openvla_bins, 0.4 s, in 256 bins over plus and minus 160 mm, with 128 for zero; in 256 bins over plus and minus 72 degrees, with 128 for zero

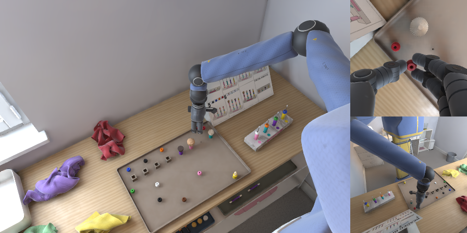R 117 51 1467, 6 59 81, -19 80 -57, 7, tips 0 -14 177, 15 15 178, -15 16 178. Base. Camera 1258, -6 -61 -79

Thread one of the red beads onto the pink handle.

128 126 126 128 128 128 0 128 128 128 128 128 128 128 128 128 128 128 128
